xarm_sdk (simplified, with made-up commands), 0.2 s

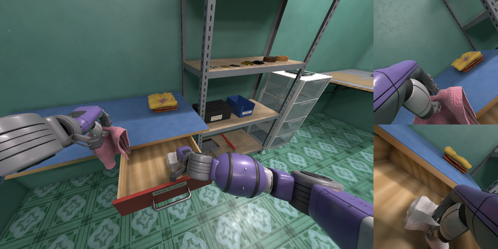R 557 -111 719, 23 1 -97, 97 3 23, 6, tips 15 38 124, 20 58 125, 4 59 125, -13 53 121. L 580 126 953, 47 -6 -88, -87 11 -47, 6, tips 12 -39 123, 21 -59 124, 4 -61 125, -12 -56 122. Base. Head -17 36. Camera 202 -26 1202, 78 -24 -58, -30 -95 0
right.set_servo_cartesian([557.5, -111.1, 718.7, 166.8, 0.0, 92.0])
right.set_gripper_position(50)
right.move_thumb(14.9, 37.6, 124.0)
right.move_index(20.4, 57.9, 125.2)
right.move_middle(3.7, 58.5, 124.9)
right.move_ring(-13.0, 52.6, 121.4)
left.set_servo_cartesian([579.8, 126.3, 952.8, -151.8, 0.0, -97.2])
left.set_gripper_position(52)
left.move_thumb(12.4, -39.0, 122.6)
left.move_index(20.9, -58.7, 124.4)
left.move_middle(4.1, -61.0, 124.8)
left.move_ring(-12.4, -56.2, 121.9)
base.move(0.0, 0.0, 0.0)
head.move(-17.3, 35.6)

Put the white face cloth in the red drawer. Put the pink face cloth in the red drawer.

right.set_servo_cartesian([558.9, -111.6, 717.2, 166.9, 0.0, 92.0])
right.set_gripper_position(0)
right.move_thumb(16.7, 53.5, 118.2)
right.move_index(20.2, 48.6, 122.0)
right.move_middle(3.8, 53.8, 122.7)
right.move_ring(-13.0, 52.1, 121.2)
left.set_servo_cartesian([579.8, 126.3, 952.9, -151.8, 0.0, -97.1])
left.set_gripper_position(0)
left.move_thumb(16.4, -49.7, 118.5)
left.move_index(20.4, -51.6, 121.9)
left.move_middle(4.3, -56.5, 123.0)
left.move_ring(-12.3, -55.6, 121.6)
base.move(0.0, 0.2, 0.0)
